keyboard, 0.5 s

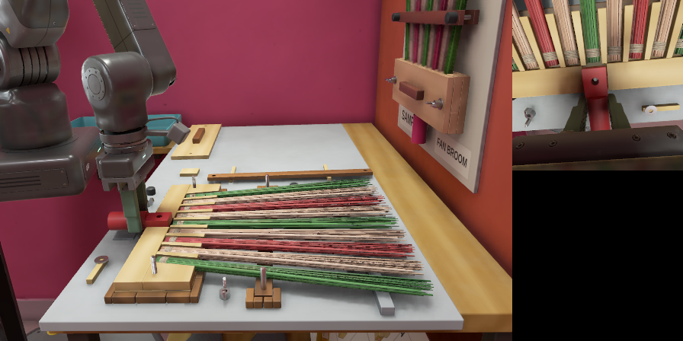R -203 303 623, 1 100 0, -4 0 -100, 29. Base. Camera 349, -1 34 94, 100 4 0

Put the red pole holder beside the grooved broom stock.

> f7 s1 x29
